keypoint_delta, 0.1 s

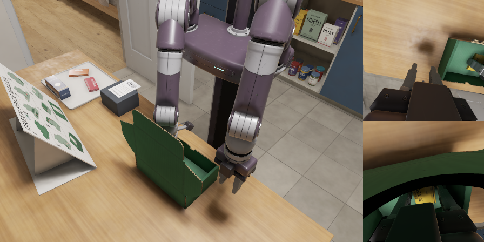R -29 778 625, 0 100 1, -72 -1 69, 68. L 154 662 464, 0 100 0, -73 0 68, 34. Base. Camera 1617, 2 68 73, 100 -3 0

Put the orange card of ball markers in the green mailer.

R500487500 L500500500 B500500500
